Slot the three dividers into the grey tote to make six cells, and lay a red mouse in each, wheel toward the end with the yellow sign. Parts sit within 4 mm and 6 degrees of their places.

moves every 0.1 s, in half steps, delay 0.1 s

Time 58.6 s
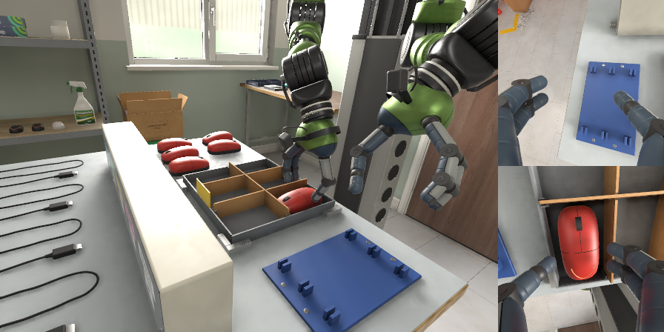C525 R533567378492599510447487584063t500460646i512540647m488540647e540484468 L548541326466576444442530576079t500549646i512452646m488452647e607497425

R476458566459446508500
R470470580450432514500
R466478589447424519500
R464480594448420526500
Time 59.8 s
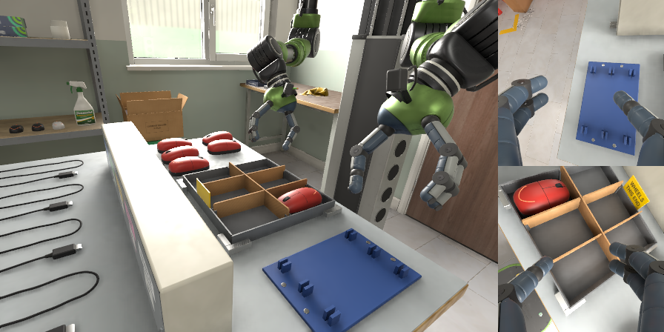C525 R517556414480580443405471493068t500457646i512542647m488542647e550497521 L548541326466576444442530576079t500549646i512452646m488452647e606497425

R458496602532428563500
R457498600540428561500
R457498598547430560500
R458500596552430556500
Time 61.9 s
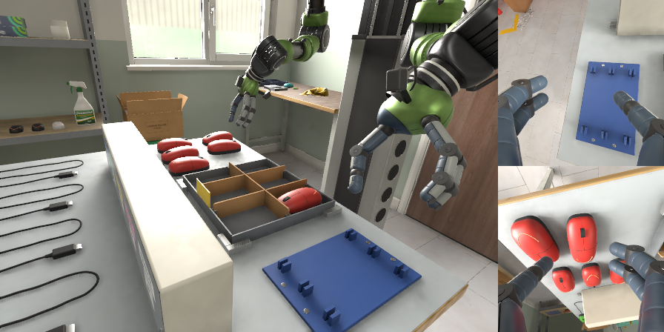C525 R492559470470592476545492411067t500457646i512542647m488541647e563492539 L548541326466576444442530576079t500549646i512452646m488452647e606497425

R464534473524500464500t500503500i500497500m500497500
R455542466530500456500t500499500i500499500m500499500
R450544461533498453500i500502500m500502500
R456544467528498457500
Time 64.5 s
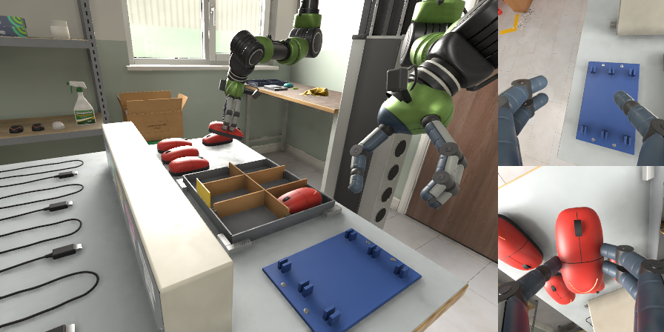C525 R485559456481596479520483404044t500470644i512530646m488531646e551497520 L548541326466576444442530576079t500549646i512452646m488452647e606497425

R540474441448580494500
R543476441445578488500
R542478442446576480500
R543480441444574473500
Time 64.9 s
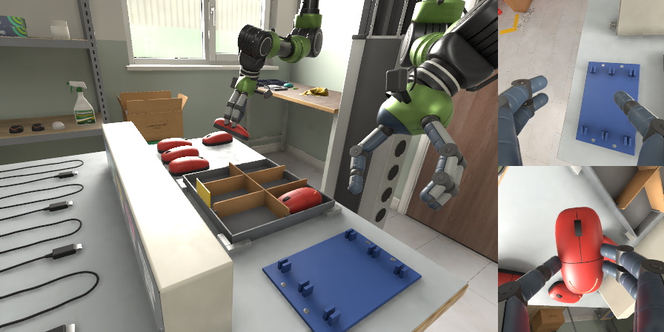C525 R491555446470588464480457412044t500470644i512530646m488531646e553496522 L548541326466576444442530576079t500549646i512452646m488452647e606497425

R542482439445572464500
R542484439446572460500
R540486438451570453500
R542488436455570449500
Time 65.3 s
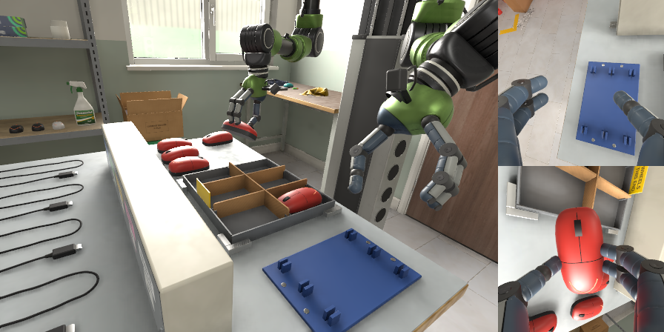C525 R498552436468581452441443443044t500470644i512530646m488531646e554496524 L548541326466576444442530576079t500549646i512452646m488452647e606497425

R541492435461570443500
R541494435467570441500
R539496433475570438500
R541500432484572439500
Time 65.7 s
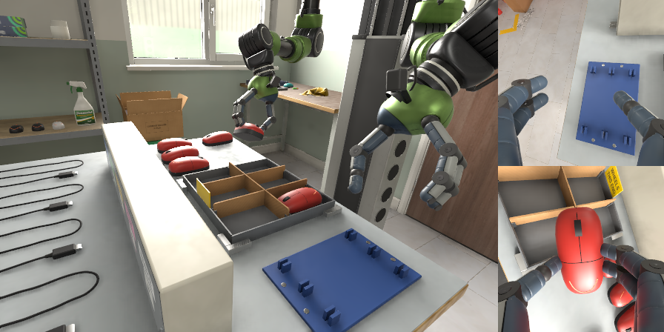C525 R504551426472580447412457482044t500470644i512530646m488531646e554496524 L548541326466576444442530576079t500549646i512452646m488452647e606497425

R541500432492574439500
R541504432499576441500
R541506432508576444500
R539508433516578447500
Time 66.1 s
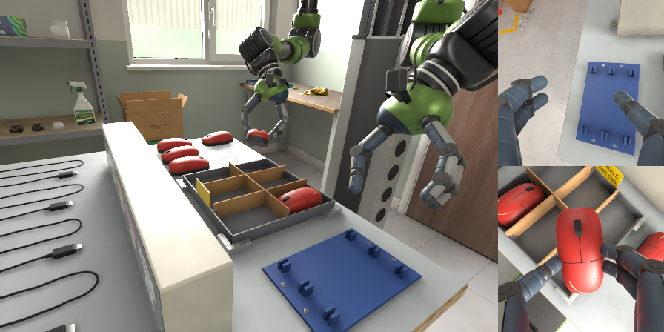C525 R510552415478586454403487521044t500470644i512530646m488531646e550497519 L548541326466576444442530576079t500549646i512452646m488452647e606497425

R539508433524578453500
R539510436531580457500
R539512436535580464500
R538516440536576472500
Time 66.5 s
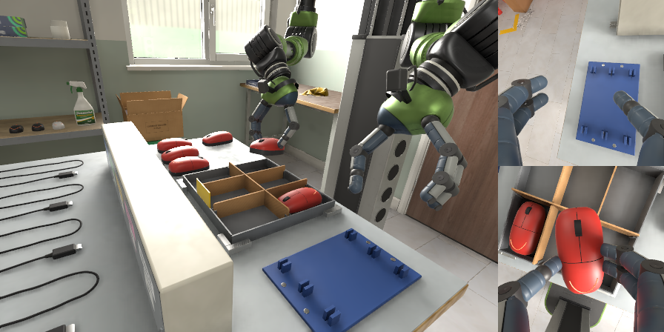C525 R516554405486596475420504560044t500470644i512530646m488531646e545497511 L548541326466576444442530576079t500549646i512452646m488452647e606497425

R530524450533564480500
R524532464526548487500
R515534478516530491500
R507530490507516496500
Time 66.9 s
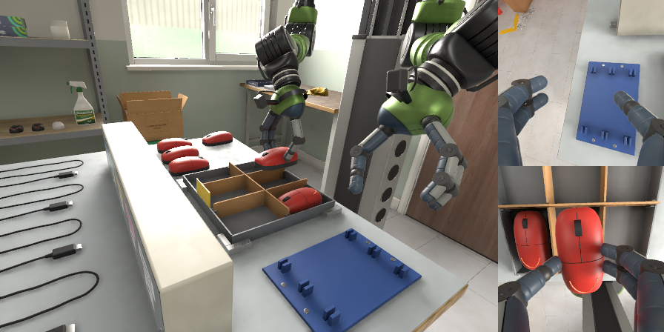C525 R520558399491599494442500582044t500470644i512530646m488531646e542495498 L548541326466576444442530576079t500549646i512452646m488452647e606497425

R504520499
hold
hold
hold
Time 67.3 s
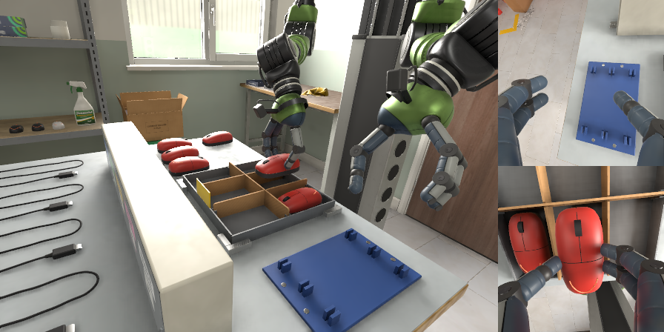C525 R521562397493600498448498585044t500470644i512530646m488531646e541494495 L548541326466576444442530576079t500549646i512452646m488452647e606497425

hold
R499502501502500496500
R497506500504500493500
R493512498509500486500
R492516497512500481500
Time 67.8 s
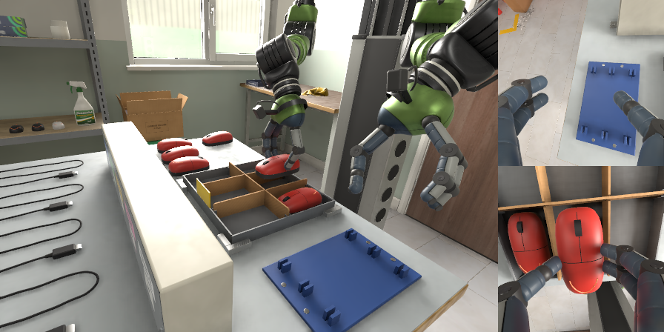C525 R521562397494600499448498585044t500470644i512530646m488531646e541494494 L548541326466576444442530576079t500549646i512452646m488452647e606497425

R490522495512500478500
R490524495512500478500
R494524497509500483500
R497524500
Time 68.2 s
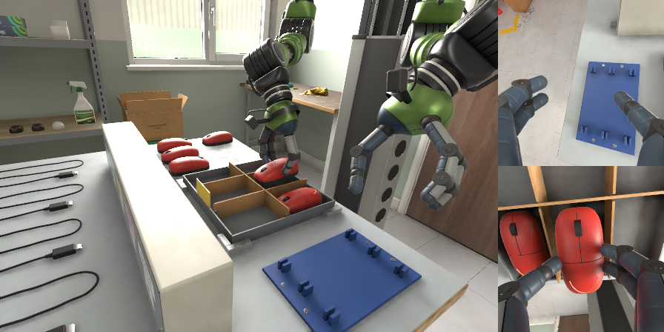C525 R520566396505600506448498585044t500470644i512530646m488531646e538492488 L548541326466576444442530576079t500549646i512452646m488452647e606497425

R500526503
R500524503
R500520503
R500514503
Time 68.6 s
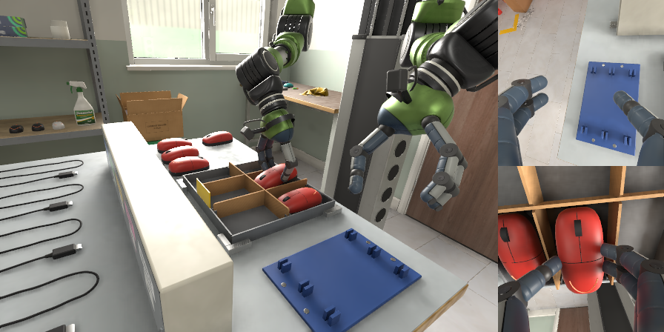C525 R520570396509599508448498585044t500470644i512530646m488531646e536491484 L548541326466576444442530576079t500549646i512452646m488452647e607497425

Rt500529490i500475492m500474492
R501504501500500500500
R501500501
hold
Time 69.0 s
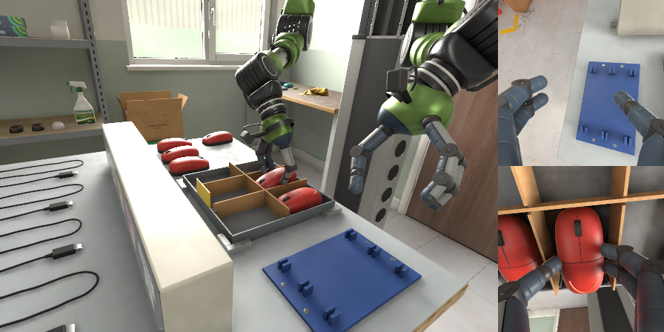C525 R520572396509599508448498585044t500470644i512530646m488531646e535491484 L548541326466576444442530576079t500549646i512452646m488452647e606497425

hold
Rt500515496i500487497m500487497
R500496503t500501500i500499500m500499500
R500494503t500499500i500501500m500501500
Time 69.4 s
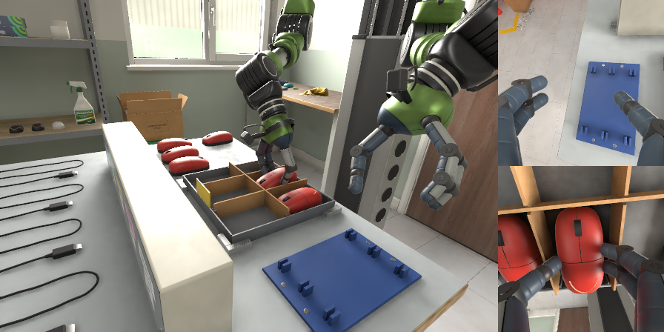C525 R520572396509599508448498585045t500469644i512530646m488531646e535491484 L548541326466576444442530576079t500549646i512452646m488452647e606497425

R500492503t500498500i500503500m500503500
R500492503t500498500
R500490503i500503500
R500482503t500498500
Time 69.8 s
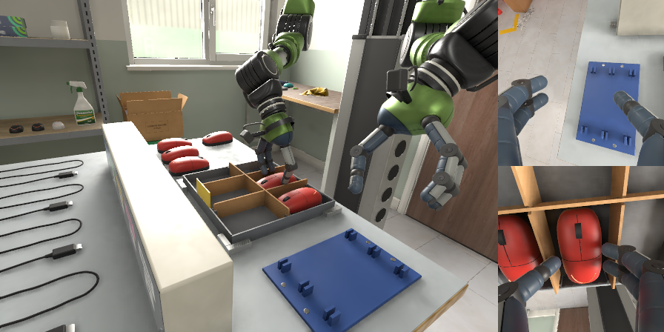C525 R520571396509599508448498585049t500467645i512532646m488534646e535491484 L548541326466576444442530576079t500549646i512452646m488452647e606497425

R501470504t500495500i500505500m500503500
R497452511493500504500t500491501i500508500m500508500
R491440525483500508500
R480442554463500518500i500505500
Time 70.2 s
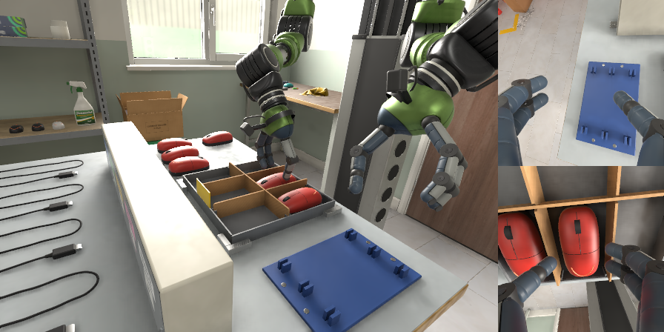C525 R519566397508599507448499585062t500460645i512538647m488538646e536491486 L548541326466576444442530576079t500549646i512452646m488452647e606497425

R467450582444500528500
R456462612432500536500
R446468630426500541500
R441474639433500543500
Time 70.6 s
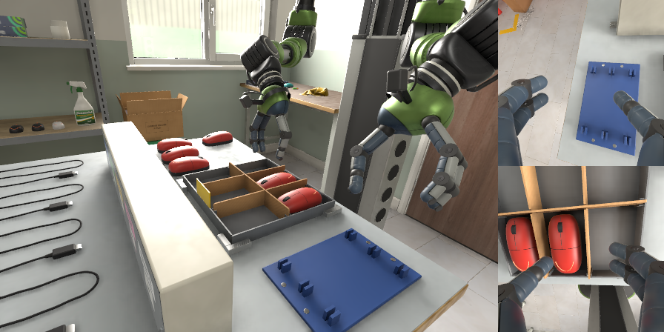C525 R514559408495598478446516583068t500457646i512541647m488542646e544496507 L548541326466576444442530576079t500549646i512452646m488452647e607497425

R437478644445502543500
R435482642462504541500
R436486639479506536500
R434492638498506530500
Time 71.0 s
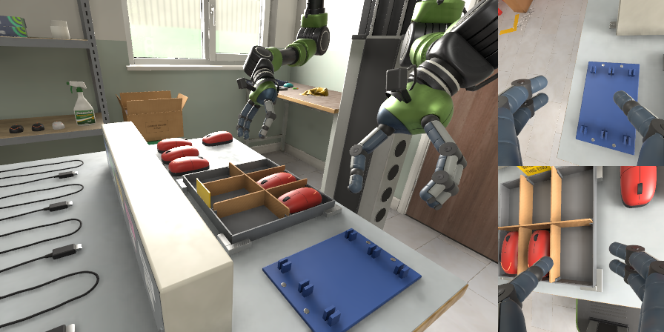C525 R503556429475584452442527577068t500457646i512541647m488542646e561494531 L548541326466576444442530576079t500549646i512452646m488452647e606497425

R434496635513506523500
R433500636528506515500
R433504636537506507500
R433508636544506497500
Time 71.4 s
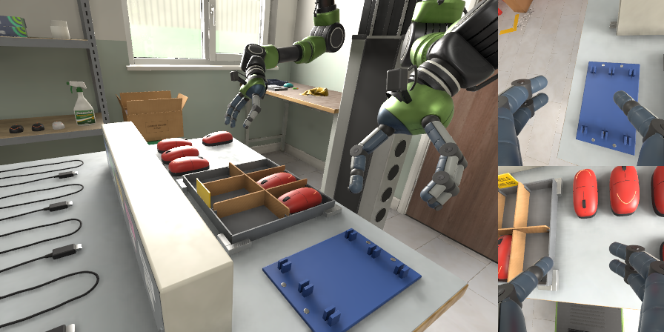C525 R493555450464583457441515579068t500457646i512542647m488542646e574491532 L548541326466576444442530576079t500549646i512452646m488452647e606497425

R432512635547506492500
R432514632544504486500
R435514626539502483500
R445512606529502481500
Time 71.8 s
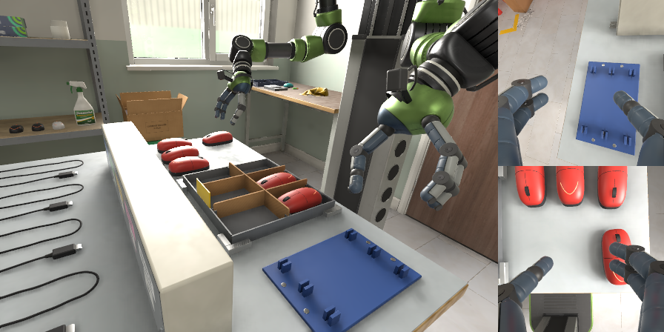C525 R482557470467592478443499582068t500457646i512542647m488542646e573493524 L548541326466576444442530576079t500549646i512452646m488452647e606497425

R460510581522502485500
R476506550
hold
R497500511503500497500
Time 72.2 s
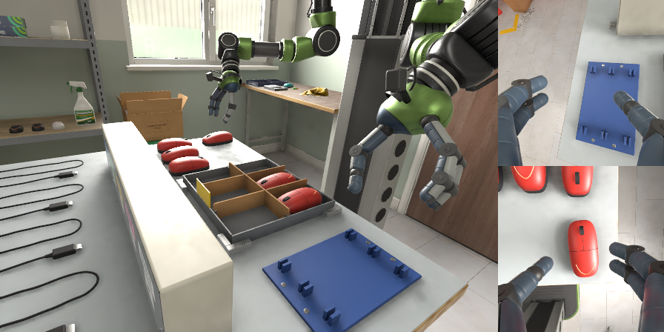C525 R476558483474596488443495582068t500457646i512542646m488542646e566495518 L548541326466576444442530576079t500549646i512452646m488452647e606497425

hold
hold
hold
R500510503503500494500t500504500i500496500m500496500
R499520501508500488500t500506499i500495500m500495500
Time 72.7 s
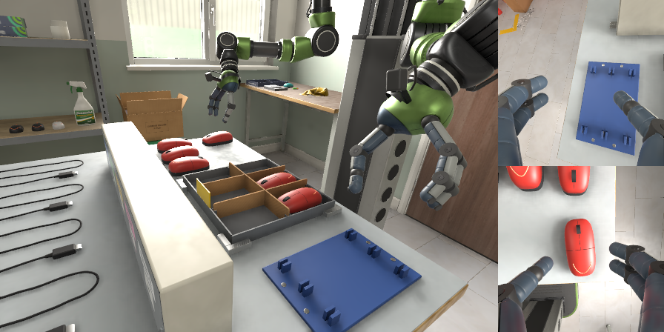C525 R476558483475596489443495582068t500457646i512542647m488542646e565495517 L548541326466576444442530576079t500549646i512452646m488452647e606497425

R497540500514500476500t500503500i500497500m500497500
R494554500518500467500t500507499i500494500m500494500
R494564500520500465500t500499500i500500501m500499500
R494562500515500469500t500499500i500501500
